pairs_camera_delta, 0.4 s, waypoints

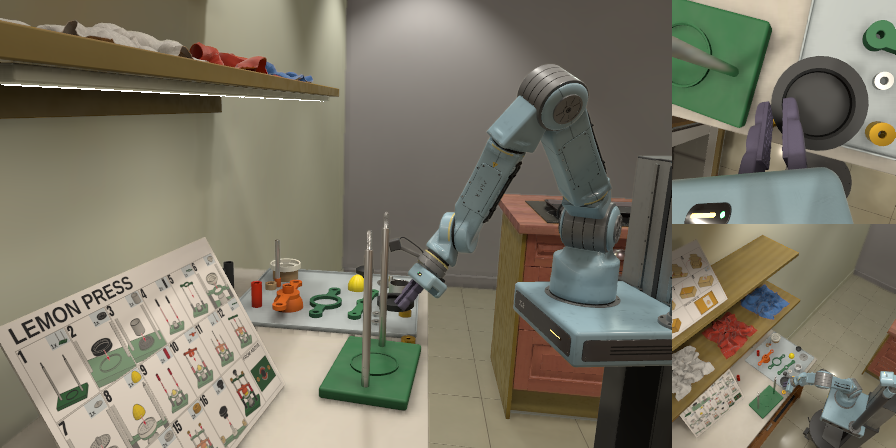R 141 166 1143, -64 77 2, -22 -21 95, 11. Base. Camera 495, 1 -98 -22

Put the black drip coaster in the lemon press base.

position x=+46 y=+23 z=-109 rotation rx=+0.4 ry=-12.0 rz=-3.0 grip=-4
